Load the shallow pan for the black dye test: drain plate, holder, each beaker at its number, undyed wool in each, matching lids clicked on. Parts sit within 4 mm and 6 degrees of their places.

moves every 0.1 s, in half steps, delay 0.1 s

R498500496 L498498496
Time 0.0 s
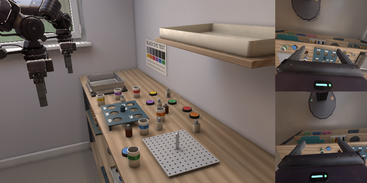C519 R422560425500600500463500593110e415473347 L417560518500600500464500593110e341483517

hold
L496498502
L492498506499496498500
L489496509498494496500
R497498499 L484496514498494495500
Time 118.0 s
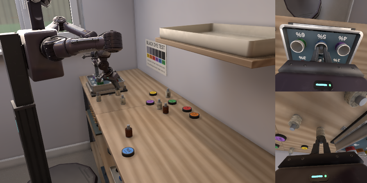C519 R460621630533587538424500565012e466533540 L415615691500600499468501595015e351515713

R496502502
R495510502
R496526500
R497538499
R499532498
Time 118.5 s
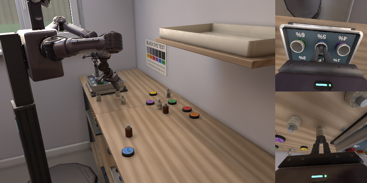C519 R459624630533587538424500565012e467534541 L415615691500600499467501595015e351515713

R499516498
R497506499
hold
hold
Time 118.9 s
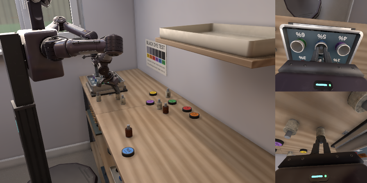C519 R459629630533586538424500565012e467537542 L415614691500600499468501595015e351515713

hold
R497500499500500500524 L499500498500500500521
hold
hold
hold
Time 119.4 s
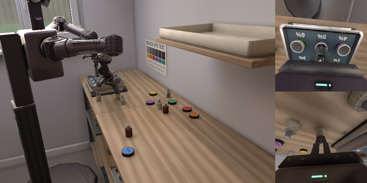C519 R459629630533586538424500565012e467537542 L415615690500600499467501595016e351515713

hold
hold
R499482498 L502490490
R499452498e499472498 L513474476
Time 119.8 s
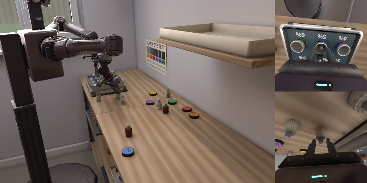C519 R459629630533586538424500565036e467537542 L415615691500600499467501595036e351515713

R508438490497500503500e496462486 L530470455
R526446475494500505500 L544476432
R550462460491502509500 L553486419e574486460
R572472445488502512500 L558492414
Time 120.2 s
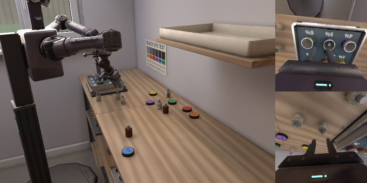C519 R462618628531588536424500565036e466531537 L422609681500600499468501595036e358513709

R581478437486500513500 L558496414
R583486436485500511500e485488458 L554502416
R583490436485500511500 L553506419
R583492436485500511500 L553508419
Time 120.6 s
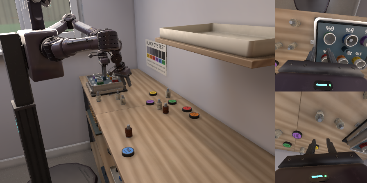C519 R479614615523594527425500566036e462529525 L435609662499600500467500595036e375512699

R581496437485500511500 L554510421e567512430
R581500437485500511500 L554514421502500499500
R583502436485500511500 L552520421
R581504437485500511500e512492536 L550528422
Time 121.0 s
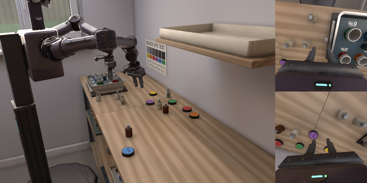C519 R499613600514598516424500565036e461528523 L448612644499600500467499595036e390515683

R580508439485500511500e516492550 L543532436
R580514439485500511500e518502560 L527534457
R566524448487500510500e519508570 L513526476
R547530463488500508500e516518563 L503510492
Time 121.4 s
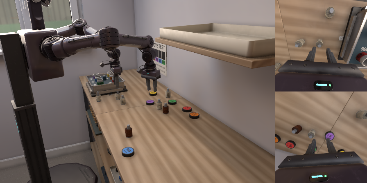C519 R518616586504600506424499565036e464527531 L458619630499600501467499595036e400522669

R527522477e512516550
R507510490496502500500e504508524
hold
hold
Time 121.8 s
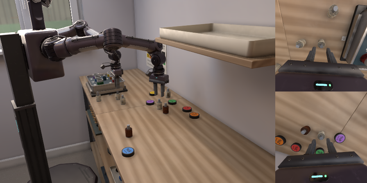C519 R525621581500600500424500565036e466529540 L459620629500600500467500595036e400523667

R497498499
hold
hold
hold
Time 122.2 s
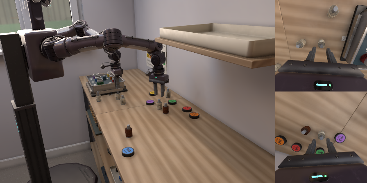C519 R525621581500600500425500566036e466529540 L459620629500600500467500595036e400523667

L496500502
R494498501
R494498501 L497500503
hold
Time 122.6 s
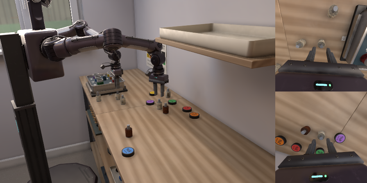C519 R525621581500600500425500566036e466529540 L459621629500600500467500595036e400523667

L496498502
hold
L496500500
L496512502
L496524502499500498500e504530505
